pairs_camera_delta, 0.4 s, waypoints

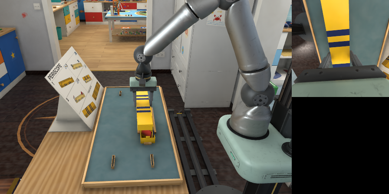R -13 29 967, -1 87 49, -100 2 -7, 57. Camera 609, 1 -87 -49

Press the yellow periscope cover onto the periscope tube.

position x=+15 y=+11 z=+11 rotation rx=+0.0 ry=+0.9 rz=+0.5 grip=-10
